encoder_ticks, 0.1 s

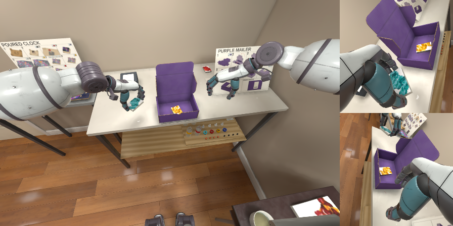R joints 98 72 -95 110 107 -50 -36, 599 -297 1042, -2 0 -100, 42 91 0, 74, tips 22 11 154, 30 105 155, 6 105 154. L joints 84 60 -84 121 60 -51 26, 603 150 1008, 2 0 -100, -75 66 -1, 75, tips 21 -9 153, 30 -104 155, 6 -105 154. Torso joints 541. Base. Head -4 53. Camera 138 -5 1511, 60 -4 -80, -7 -100 0
3166,2864,964,3295,3263,1481,1641,74,22,11,154,30,105,155,6,105,154,3005,2732,1092,3426,2732,1465,2344,75,21,-9,153,30,-104,155,6,-105,154,541,0,0,2048,2002,2648

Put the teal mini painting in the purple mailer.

3165,2864,963,3294,3264,1481,1640,74,22,12,153,30,105,155,6,105,154,3002,2705,1084,3451,2741,1464,2313,60,22,-27,152,30,-94,154,6,-98,153,541,0,0,2048,2001,2648
